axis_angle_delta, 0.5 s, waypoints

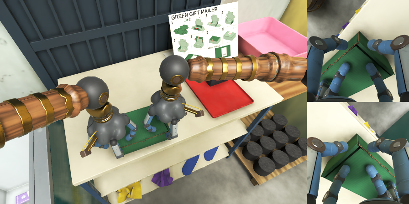R 658 -77 911, 2 6 -100, 18 98 6, 64, tips 0 -42 179, 41 0 178, 0 41 178, -42 0 178. L 693 108 912, 0 -6 -100, 19 98 -6, 64, tips 0 42 179, 41 0 179, 0 -42 179, -42 -1 179. Base. Camera 362 152 1530, 53 -32 -78, -53 -85 0

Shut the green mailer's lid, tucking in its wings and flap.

right position: -0.1 0.0 -0.5; rotation: -0.90 0.43 0.00 1.8; gripper: 6.3; thumb: 0.0 0.1 -0.1; index: 0.0 0.0 0.0; middle: 0.0 0.0 0.0; ring: 0.0 -0.1 0.1
left position: 0.0 -0.1 -0.6; rotation: 0.96 0.26 -0.04 2.0; gripper: 6.4; thumb: 0.0 0.0 0.0; index: 0.0 0.0 0.0; middle: 0.0 0.0 0.0; ring: 0.0 0.1 0.0
base: 0.0 0.0 0.0
